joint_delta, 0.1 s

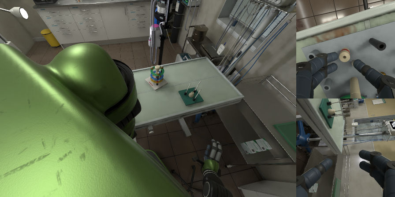R joints -25 -35 144 0 -68 1, 407 -72 198, 90 40 -17, 16 7 99, 49, tips 0 -34 145, 12 33 146, -12 33 146. L joints 99 1 114 29 -89 134, 69 633 70, -2 -3 -100, 69 72 -4, 28, tips 0 23 146, 12 -22 146, -12 -22 147. Torso joints 655. Base. Head 52 57. Camera 74 57 812, 34 43 -83, 79 -62 0

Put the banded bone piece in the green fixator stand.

Rt500500500i500500500m500500500 L501496489501513492501t500500500i500500500m500500500 B500500500
